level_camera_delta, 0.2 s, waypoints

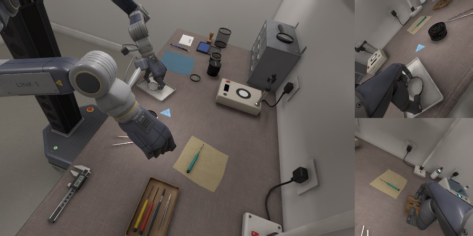R 8 434 273, 7 99 14, 89 0 -47, 13, tips 17 28 106, 18 67 108, 7 44 74, -10 41 66, -22 39 59. L -17 588 690, 0 100 0, -79 0 61, 32, tips 15 -15 110, 15 -79 112, 6 -44 65, -10 -42 58, -21 -41 52. Camera 596, 12 75 65, 99 -16 0

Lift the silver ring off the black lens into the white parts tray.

R500500500500500500499t500500500i500500500m500500499r500500499l500500500 L500500500500500500499t500499500i500500500m500500501r500500500l500500501
